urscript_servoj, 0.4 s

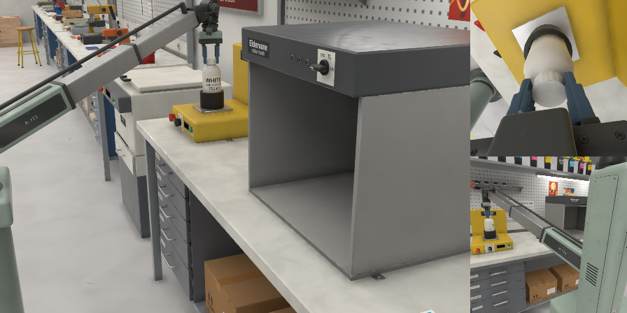R joints -24 110 296 296 0 -110 -55, 990 413 302, 0 0 -100, 98 -20 0, 41. Camera 219 -1787 662, 35 88 -32, 93 -37 -1
servoj([-0.4141, 1.9168, 0.296, 0.296, -0.0014, -1.9150, -0.9587])
rq_move(145)

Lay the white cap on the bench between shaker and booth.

servoj([-0.4132, 1.9160, 0.295, 0.295, 0.0038, -1.9176, -1.9080])
rq_move(171)
